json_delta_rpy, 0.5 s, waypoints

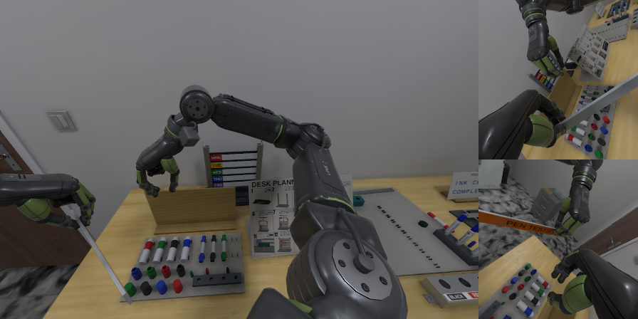R 419 -217 392, 1 0 -100, 63 78 1, 23, tips 15 28 125, 24 66 125, 6 65 126, -10 40 66, -22 39 59. L 477 -60 383, -4 -8 -100, 0 100 -8, 0, tips 15 -41 124, 24 -54 125, 7 -54 125, -10 -43 56, -22 -42 51. Base. Head -53 32. Camera 78 -74 675, 51 -68 -53, -80 -60 0

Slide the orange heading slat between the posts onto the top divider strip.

{"right": {"position": {"x": -53.1, "y": 141.9, "z": 24.4}, "rotation": {"roll": -0.1, "pitch": 0.3, "yaw": 35.3}, "thumb": {"thumb_x": 0.0, "thumb_y": -0.8, "thumb_z": -0.8}, "index": {"index_x": -0.2, "index_y": 0.8, "index_z": -0.8}, "middle": {"middle_x": 0.0, "middle_y": -0.1, "middle_z": 0.0}, "ring": {"ring_x": 0.0, "ring_y": -0.1, "ring_z": -0.1}, "little": {"little_x": 0.9, "little_y": 0.0, "little_z": -0.4}}, "left": {"position": {"x": 0.3, "y": 0.5, "z": -0.2}, "thumb": {"thumb_x": 8.9, "thumb_y": -46.0, "thumb_z": -32.0}, "index": {"index_x": -7.4, "index_y": 30.1, "index_z": -19.0}, "middle": {"middle_x": -3.0, "middle_y": 25.9, "middle_z": -17.1}, "ring": {"ring_x": -0.1, "ring_y": -0.2, "ring_z": 0.0}, "little": {"little_x": 0.3, "little_y": 0.0, "little_z": -0.1}}, "base": {"forward": 0.1, "left": 0.0, "turn_left": 0.0}, "head": {"pan": 0.1, "tilt": 0.0}}
